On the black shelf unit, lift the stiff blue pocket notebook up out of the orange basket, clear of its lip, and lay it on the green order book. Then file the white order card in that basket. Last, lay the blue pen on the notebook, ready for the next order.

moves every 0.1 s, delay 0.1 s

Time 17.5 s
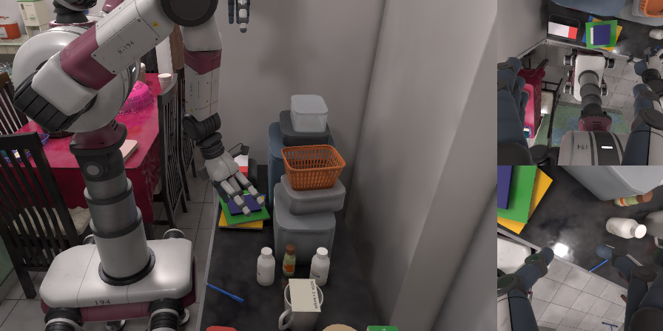C531 R491639433534593489561469427045t500461645i523602629m500524647r477602629e473510413 L494538512500600500511500401126t500576645i523426647m500426647r477426647e426485552

R514494453491489494500t500512500m500495500
R516497454490489494500t500512500
R519501455490490494500t500512500
R521504458491490494500t500503499i500499501m500493498r500499501
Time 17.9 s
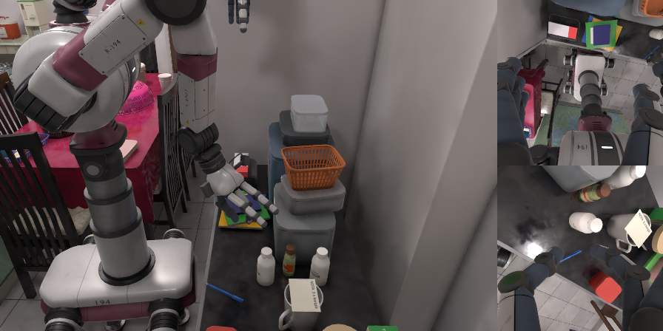C531 R499638413545588484568455442028t500474645i523602629m500519647r477602629e472509402 L494538512500600500511500401126t500576645i523426647m500426647r477426647e426485552

R525508461490490494500t500503500i500501500m500499500r500501500
R530511464490490494500t500502499m500498499
R533515469490491495500t500506499i500498502m500495499r500498502
R534518475490491495500t500501500i500499500m500501500r500499500
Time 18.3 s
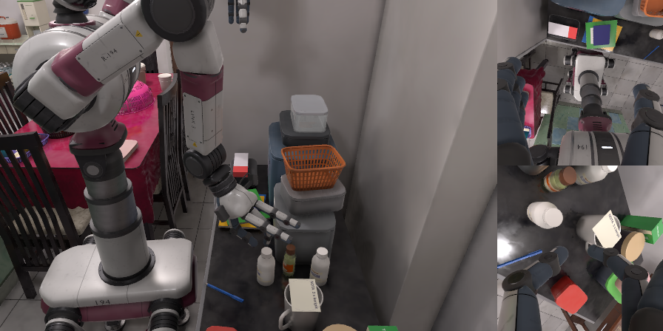C531 R509641399553582480571444458022t500477645i523602629m500517646r477602629e474514397 L494538512500600500511500401126t500576645i523426647m500426647r477426647e426485552

R530517483491493495500t500503499i500499500m500496499r500499500
R521512490494495497500t500501501i500502498m500504501r500502498
R512506496497497498500i500504496r500504496
Ri500504496r500504496
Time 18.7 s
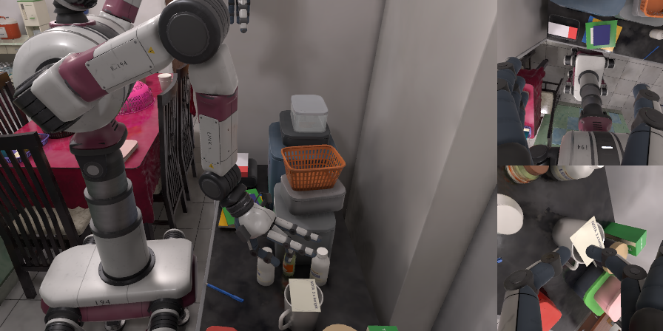C531 R521647392559577477571436471019t500480645i523599633m500516646r477599633e480524397 L494538512500600500511500401126t500576645i523426647m500426647r477426647e426485552

R501501500i500504496r500504496
hold
Ri500504496r500504496
hold
R500504500500501500500
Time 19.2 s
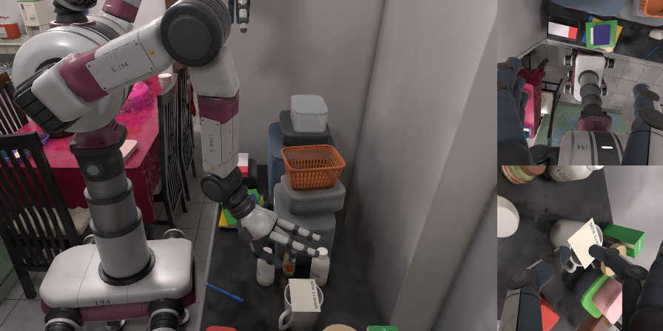C531 R521648392560577477571436471020t500480645i523598633m500518646r477598633e480524397 L494538512500600500511500401126t500576645i523426647m500426647r477426647e426485552

R502510499499503500500
R504516499499504500500i500504496r500504496
R505520499500504500500
R506519498500503500500
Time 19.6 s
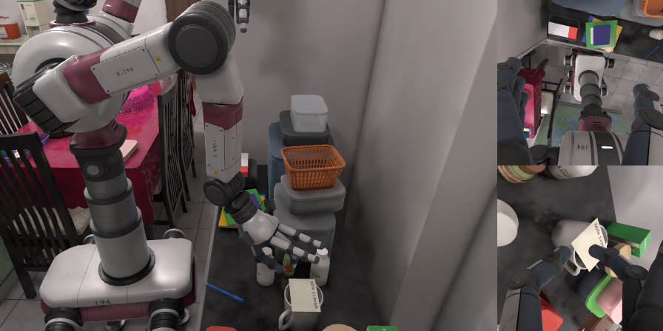C531 R522652392559577474570436469020t500480645i523598633m500518646r477598633e482528399 L494538512500600500511500401126t500576645i523426647m500426647r477426647e426485552

R505516497500502500500
R505512496i500504496r500504496
R505509496
R506505495i500506494r500506494
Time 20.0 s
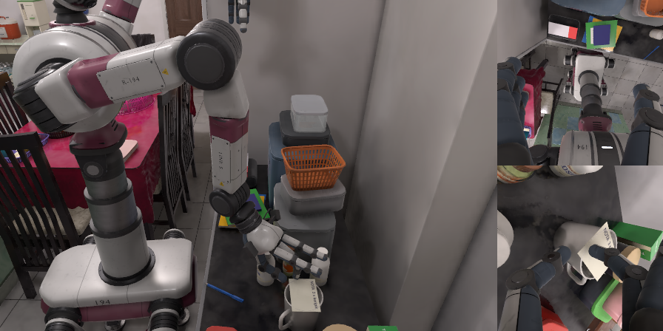C531 R524659391558577472569436467020t500480645i523598633m500518646r477598633e484535400 L494538512500600500511500401126t500576645i523426647m500426647r477426647e426485552

R506502495
R506500495
R505499496i500504496r500504496
hold
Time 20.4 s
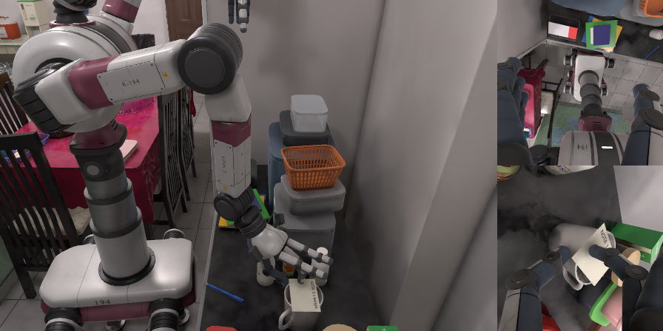C531 R527660388558577472569436467020t500480645i523599632m500518646r477599632e485536399 L494538512500600500511500401126t500576645i523426647m500426647r477426647e426485552

R501500499t500505500m500496500
R500500500t500506500
R499500501m500495500
R498499501t500500499i500504496m500495500r500504496
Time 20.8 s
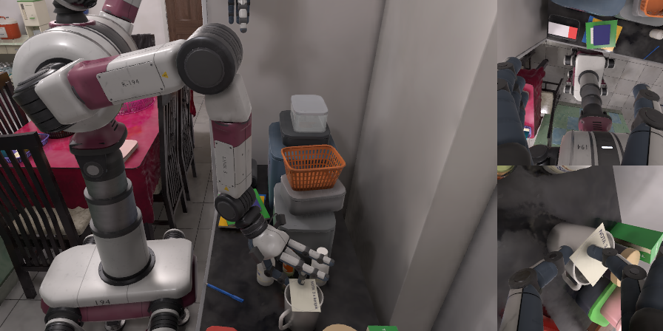C531 R527660388558577472569436467015t500483645i523598633m500515647r477598633e485536399 L494538512500600500511500401126t500576645i523426647m500426647r477426647e426485552

R498499501t500503499m500497499
R498499501t500506498i500503498m500493497r500503498
R498498501t500506498i500501499r500501499
R498497501t500506498i500499501m500493497r500499501
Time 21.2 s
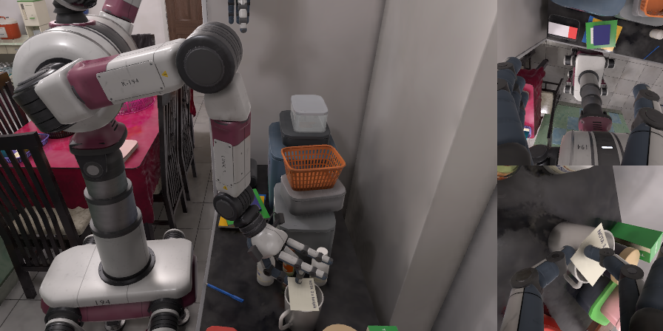C531 R526659389558577472569436467007t500486644i523599632m500511645r477599632e484536399 L494538512500600500511500401126t500576645i523426647m500426647r477426647e426485552

R498497501t500505499i500497503m500493498r500497503
Rt500505499i500494504m500493498r500494504
Rt500505498m500493497
Rt500506498i500494504m500491497r500494504
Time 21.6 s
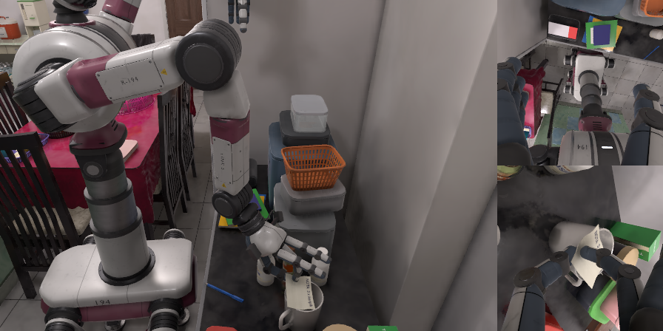C531 R526658389558577472569436467000t500490644i523595636m500507644r477595636e484534399 L494538512500600500511500401126t500576645i523426647m500426647r477426647e426485552

Rt500507497i500493504m500490496r500493504
Rt500507497i500493504m500489495r500493504
Rt500507497i500493504r500493504
Ri500493504m500489495r500493504
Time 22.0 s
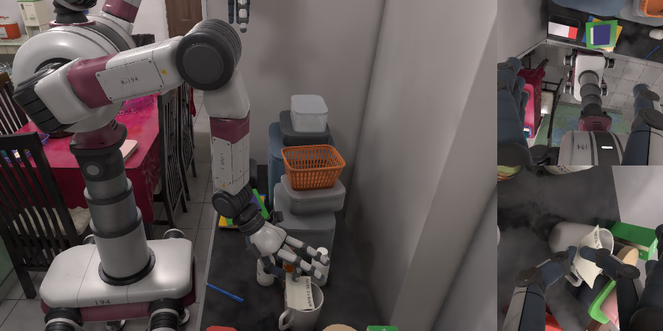C531 R526658389558576472569436467000t500491643i523586640m500507644r477586640e484534399 L494538512500600500511500401126t500576645i523426647m500426647r477426647e426485552

Ri500494503r500494503e498501488
Ri500494503r500494503e495505471
Re492508460
Re490511457
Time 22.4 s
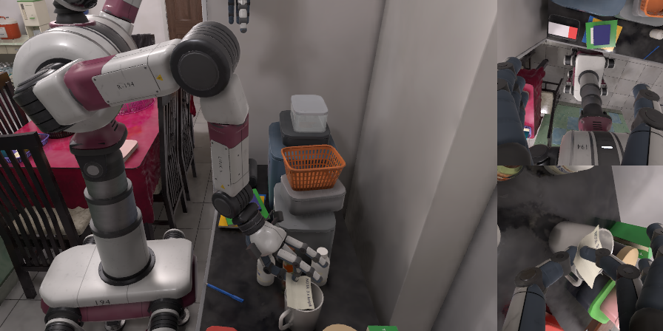C531 R526658389558576472569436467000t500492643i523580644m500507644r477580644e483535394 L494538512500600500511500401126t500576645i523426647m500426647r477426647e426485552

R500501500e488514457
Re486517457
R500500500e486515463
R500498500e491508479
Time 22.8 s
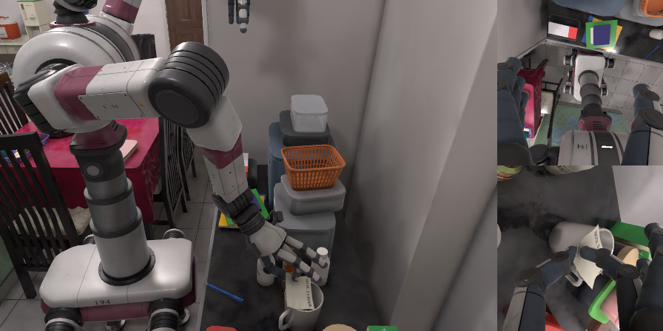C531 R526658389558576472569436467000t500492643i523579644m500507644r477579644e479541376 L494538512500600500511500401126t500576645i523426647m500426647r477426647e426485552

R500495500e495499491
R500488501
R500482501
R499475500
